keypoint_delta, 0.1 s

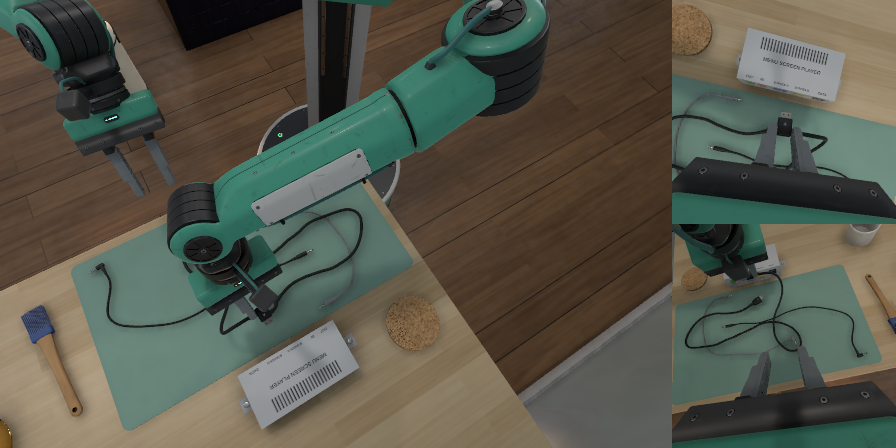R -256 511 273, 27 81 -52, -89 0 -45, 36. L -97 596 103, 19 94 -29, -83 0 -55, 19. Camera 706, 4 93 38, 100 -4 0

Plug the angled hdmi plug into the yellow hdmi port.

R499499499500501500500501500 L481520503530482478500482455
